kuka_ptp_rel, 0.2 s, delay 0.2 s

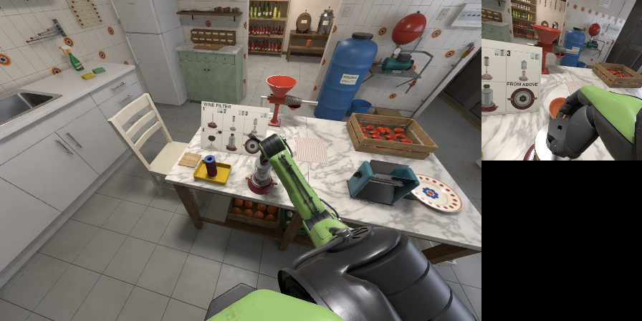R joints 16 28 108 -93 75, 546 -370 1023, 32 13 -94, 37 -93 0, 36, tips 14 21 124, 24 72 126, 6 71 124, -10 41 58. Torso joints 812. Base. Camera 120 -36 1566, 61 -30 -74, -44 -90 0

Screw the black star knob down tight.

PTP_REL {A1 2.67, A2 -1.17, A3 -2.15, A4 -0.49, A5 -24.32}
GRIP(45.5)
SET_thumb({thumb_x -0.3, thumb_y -1.8, thumb_z 0.0})
SET_index({index_x 0.0, index_y 2.9, index_z 0.0})
SET_middle({middle_x -0.1, middle_y 2.5, middle_z 0.0})
